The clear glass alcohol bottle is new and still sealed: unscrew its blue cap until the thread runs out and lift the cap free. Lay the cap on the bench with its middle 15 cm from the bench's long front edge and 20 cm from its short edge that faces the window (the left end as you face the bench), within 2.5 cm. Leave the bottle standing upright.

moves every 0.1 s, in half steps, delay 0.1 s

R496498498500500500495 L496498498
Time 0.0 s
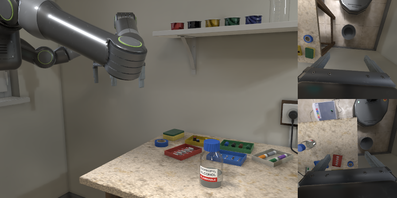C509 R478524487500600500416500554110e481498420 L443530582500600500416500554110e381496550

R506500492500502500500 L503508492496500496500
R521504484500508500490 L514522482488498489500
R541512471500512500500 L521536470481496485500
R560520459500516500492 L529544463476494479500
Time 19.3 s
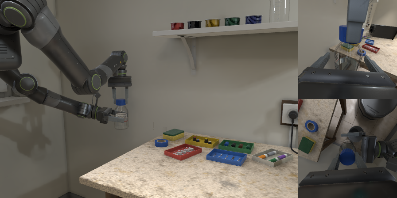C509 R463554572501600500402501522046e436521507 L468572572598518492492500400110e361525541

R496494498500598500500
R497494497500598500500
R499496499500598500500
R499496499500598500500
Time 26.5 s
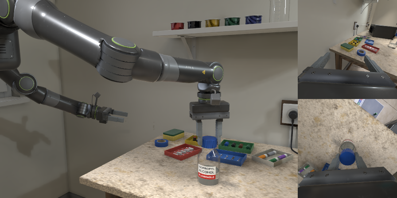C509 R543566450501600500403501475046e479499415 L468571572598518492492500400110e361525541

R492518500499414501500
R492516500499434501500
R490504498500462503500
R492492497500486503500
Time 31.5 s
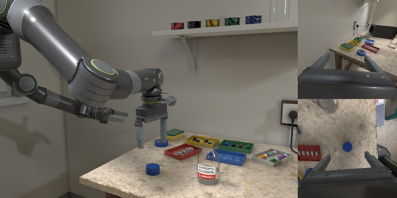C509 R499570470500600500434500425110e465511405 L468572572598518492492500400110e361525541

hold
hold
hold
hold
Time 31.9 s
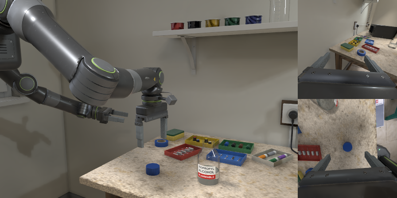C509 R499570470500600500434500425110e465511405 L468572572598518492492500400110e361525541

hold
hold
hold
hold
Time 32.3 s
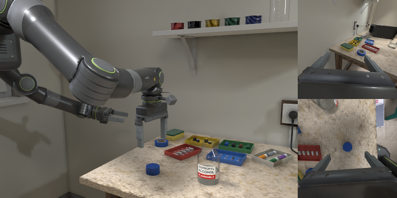C509 R499570470500600500434500425110e465511405 L468572572598518492492500400110e361525541

done
